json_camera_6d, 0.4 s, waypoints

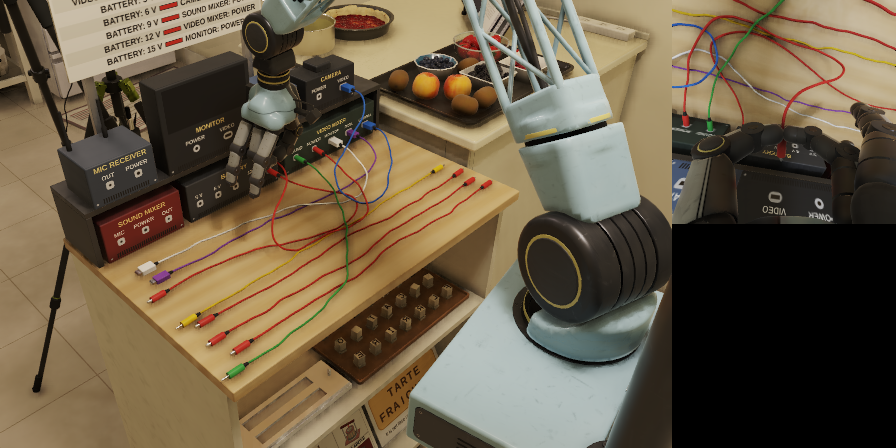R -124 -126 1333, -5 77 64, -58 50 -65, 0, tips 0 -13 158, 30 95 176, 0 8 160, -30 95 176. Camera 832, 0 -81 -59
{"arm": {"position": [-0.124, -0.126, 1.333], "rotation": [0.815, 0.402, -0.418, -0.578, 0.499, -0.646], "gripper": 0.000, "thumb": [0.000, -0.013, 0.158], "index": [0.030, 0.095, 0.176], "middle": [0.000, 0.008, 0.160], "ring": [-0.030, 0.095, 0.176]}}

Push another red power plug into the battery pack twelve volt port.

{"arm": {"position": [-0.124, -0.089, 1.422], "rotation": [0.713, 0.467, -0.523, -0.701, 0.451, -0.553], "gripper": 0.000, "thumb": [0.000, -0.004, 0.152], "index": [0.030, 0.095, 0.176], "middle": [0.000, -0.006, 0.151], "ring": [-0.030, 0.095, 0.176]}}
